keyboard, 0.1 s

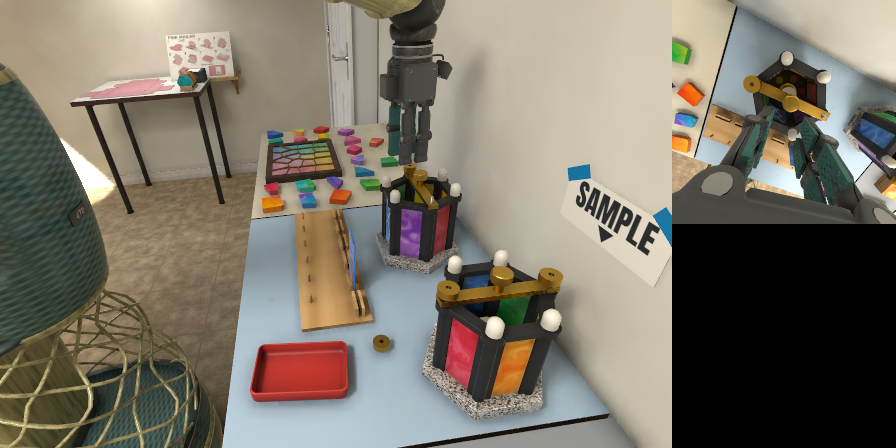R 115 253 645, 0 100 -1, 27 -1 -96, 36. Camera 480, -3 53 85, 100 5 0

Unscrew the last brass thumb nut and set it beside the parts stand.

> d4 f3 w15 e3
